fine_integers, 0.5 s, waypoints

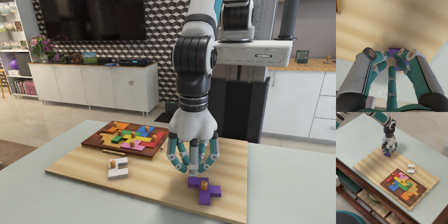R 633 58 70, -1 -1 -100, 45 89 -1, 24, tips 0 -21 146, 18 -6 146, 12 16 147, -12 16 146, -19 -6 146. Camera 1006 219 376, -79 -47 -38, -50 87 -3
63332,5800,6977,-7269,-30486,151,2445,0,-2055,14637,1850,-580,14637,1211,1582,14678,-1168,1648,14632,-1911,-602,14636

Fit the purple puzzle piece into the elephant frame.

64660,9626,6269,-6520,-30710,3,2530,0,-2124,14651,1909,-589,14660,1238,1681,14677,-1198,1698,14654,-1972,-611,14659
